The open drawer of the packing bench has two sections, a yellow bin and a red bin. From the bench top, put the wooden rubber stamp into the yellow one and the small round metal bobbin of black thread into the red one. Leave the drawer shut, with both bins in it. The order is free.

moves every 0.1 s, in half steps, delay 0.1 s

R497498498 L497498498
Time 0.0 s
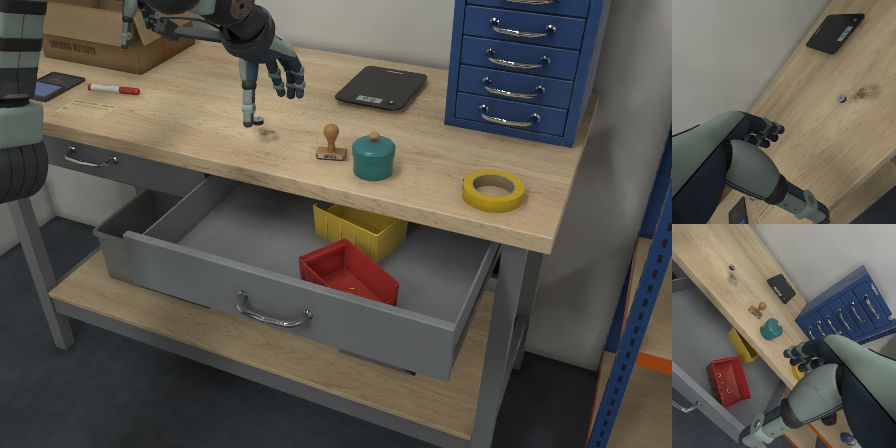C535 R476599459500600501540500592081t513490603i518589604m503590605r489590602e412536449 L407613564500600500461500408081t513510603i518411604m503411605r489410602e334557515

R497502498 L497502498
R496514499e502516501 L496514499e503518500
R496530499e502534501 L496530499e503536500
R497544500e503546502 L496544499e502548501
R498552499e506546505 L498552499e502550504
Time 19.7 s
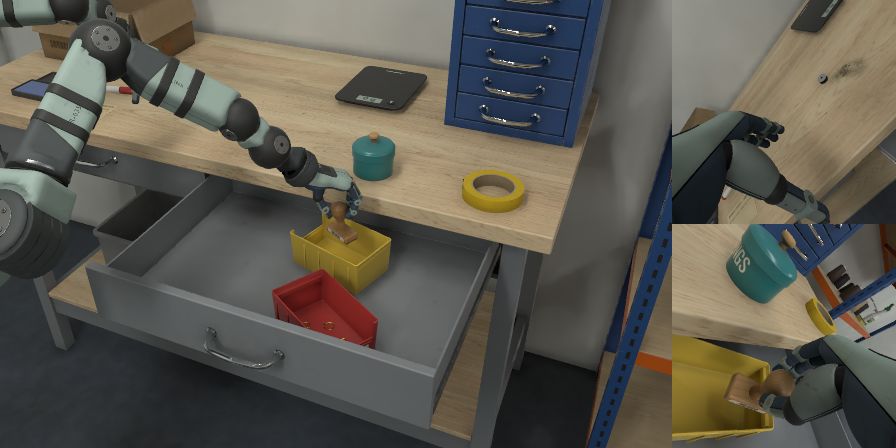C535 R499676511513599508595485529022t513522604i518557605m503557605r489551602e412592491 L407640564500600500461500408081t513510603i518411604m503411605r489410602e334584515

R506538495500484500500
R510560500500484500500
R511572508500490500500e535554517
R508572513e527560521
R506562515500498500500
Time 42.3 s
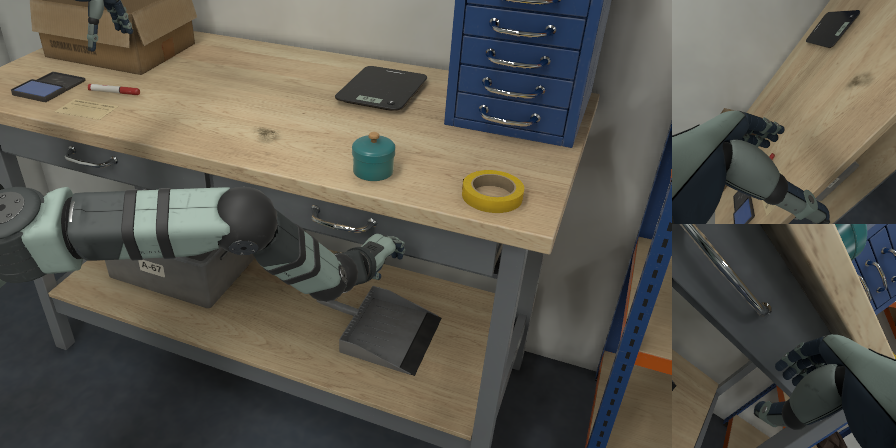C535 R520709512530585544547447570042t512512605i518567606m503567606r489568602e467632438 L395610554500600500461500408081t513510603i518411604m503411605r489410602e324571503

R473484449e496496429
R481482463e492504428
R483484462e484526405
R481482463e466568379
R476480462e447600372
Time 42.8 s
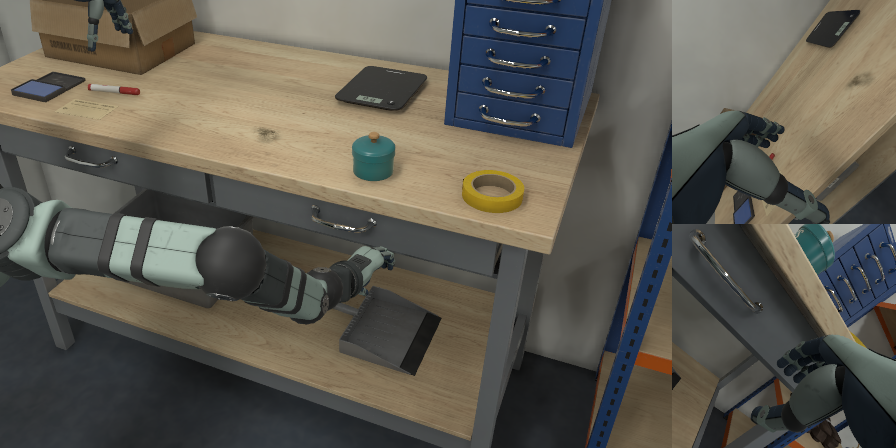C535 R514706499530585544547447571049t512509605i518570606m504571606r489571602e466632415 L395610555500600500461500408081t513510603i518411604m503411605r489410602e324571503

R476474462500498500500e447582404
R486482469e468540450
hold
hold
hold
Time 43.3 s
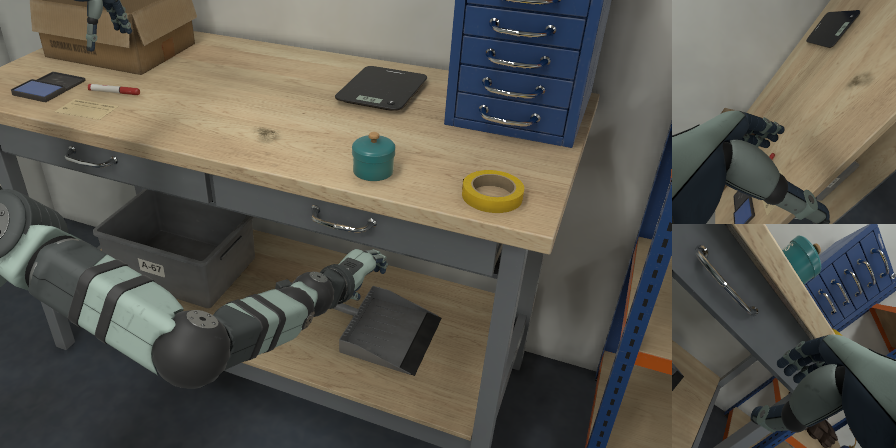C535 R511702493529585544547447571049t512508605i518570606m504571606r489571602e456648395 L395610554500600500461500408081t513510603i518411604m503411605r489410602e324571503

hold
R497496498
hold
hold
hold
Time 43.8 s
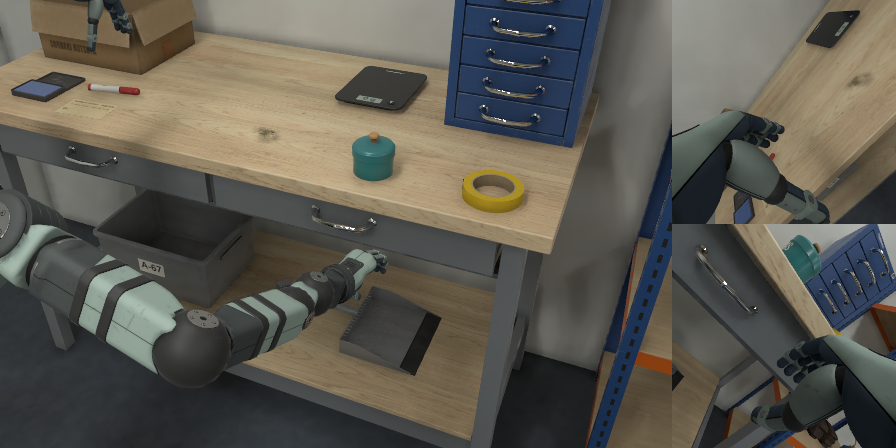C535 R511702493529585544547447571049t512508605i518570606m504571606r489571602e456648395 L395610554500600500461500408081t513510603i518411604m503411605r489410602e324571503

hold
hold
hold
hold
hold
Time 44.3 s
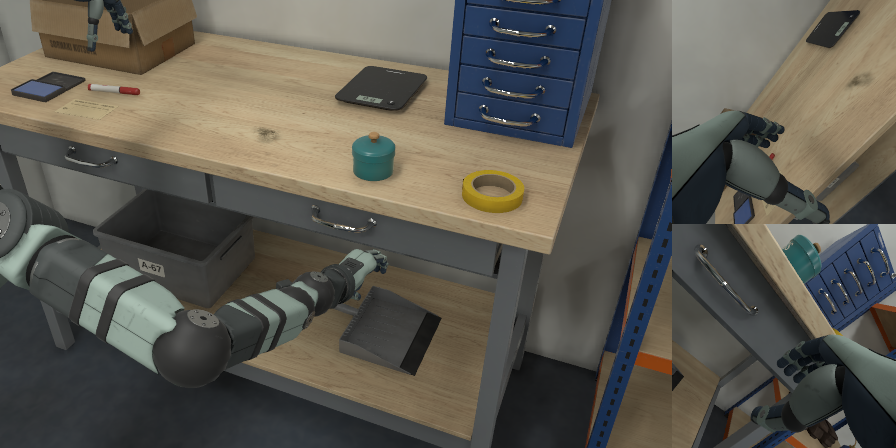C535 R511702493529585544547447571049t512508605i518570606m504571606r489571602e456648395 L395610554500600500461500408081t513510603i518411604m503411605r489410602e324571503

done
